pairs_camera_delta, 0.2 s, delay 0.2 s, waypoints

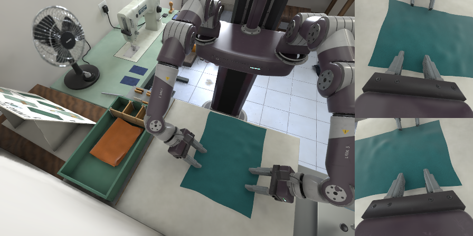R 83 147 648, 71 60 38, -40 78 -49, 51. L 256 211 599, -62 15 77, 41 -77 49, 51. Base. Camera 657, -4 -54 -84

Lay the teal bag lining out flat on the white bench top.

R: position x=+1 y=+6 z=+12 rotation rx=+0.4 ry=+0.3 rz=-0.1 | L: position x=+0 y=+7 z=+12 rotation rx=-0.1 ry=-0.1 rz=-0.1 | base forward=+0 left=+0 turn_left=+0.0
